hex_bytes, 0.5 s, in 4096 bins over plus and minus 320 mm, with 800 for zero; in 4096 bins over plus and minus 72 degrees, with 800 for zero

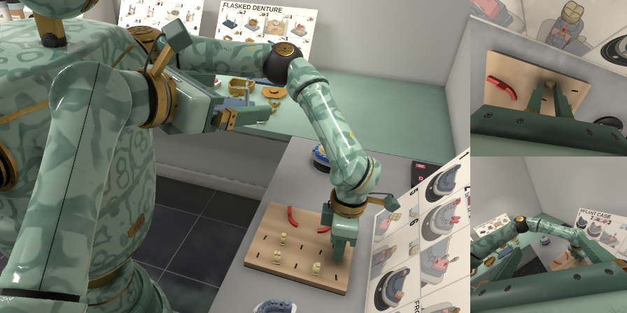R -3 246 500, 70 29 65, 66 7 -75, 110. L 220 636 554, 0 100 -1, -24 -1 -97, 22. Base. Camera 1533, 0 58 82, 100 0 0

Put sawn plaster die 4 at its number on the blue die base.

8008008008008008000008028048198017FD800CC1800800800
